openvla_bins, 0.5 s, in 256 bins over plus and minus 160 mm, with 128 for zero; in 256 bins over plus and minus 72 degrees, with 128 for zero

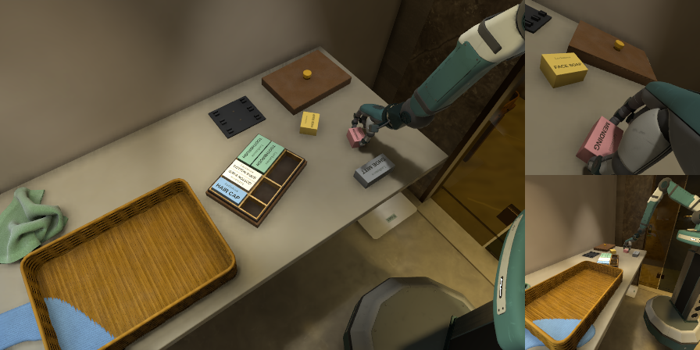R 282 -121 1095, -21 57 79, -22 -82 53, 30, tips 15 16 125, 15 77 125, 6 44 66. Base. Camera 1704, 0 -55 -84

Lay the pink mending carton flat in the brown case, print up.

118 127 111 126 122 152 40 128 128 128 128 128 128 128 128 128 128 128 128
